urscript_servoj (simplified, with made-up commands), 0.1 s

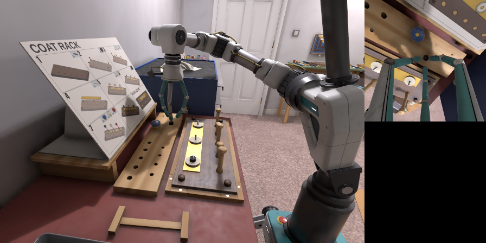R joints 136 36 -99 92 -71 94 -34, 611 -91 56, 0 0 -100, -1 -100 0, 28, tips 0 -20 199, 18 10 199, -17 10 199. Torso joints 102. Base. Camera 485 605 362, 11 -90 -42, -99 -14 3
servoj([2.3651, 0.6209, -1.7261, 1.6060, -1.2398, 1.6470, -0.5901])
rq_move(215)
set_thumb([0.000, -0.020, 0.199])
set_index([0.018, 0.010, 0.199])
set_middle([-0.017, 0.010, 0.199])
set_torso([0.102])
set_base([0.000, 0.000, 0.0000])

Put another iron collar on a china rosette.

servoj([2.3485, 0.6229, -1.7314, 1.6097, -1.2540, 1.6323, -0.5911])
set_base([0.000, 0.000, 0.0002])
